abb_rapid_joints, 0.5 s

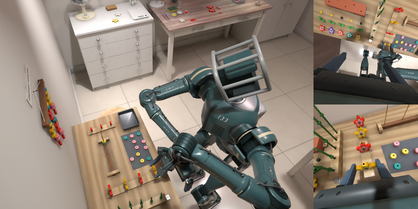R joints 85 7 -106 112 37 -92 -67, 440 35 75, 70 -1 -71, -2 -100 -1, 55. L joints 130 43 -98 95 121 -107 54, 416 206 368, 0 0 -100, 0 -100 0, 110. Torso joints 354. Base. Camera 633 484 1165, -27 -59 -76, -91 40 0
T_ROB_R: MoveAbsJ [85.5,6.9,-106.4,111.6,37.2,-91.6,-67.4], vmax, fine, tool0;
T_ROB_R: g_MoveTo 55.5;
T_ROB_L: MoveAbsJ [129.6,43.2,-97.7,94.7,120.9,-107.0,54.4], vmax, fine, tool0;
T_ROB_L: g_MoveTo 110.0;
Set_torso [353.8];
Set_base [0.0,0.0,0.0];

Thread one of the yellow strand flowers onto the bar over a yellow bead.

T_ROB_R: MoveAbsJ [93.5,21.5,-102.6,118.4,43.2,-86.9,-76.0], vmax, fine, tool0;
T_ROB_R: g_MoveTo 45.2;
Set_base [-0.2,0.1,0.0];
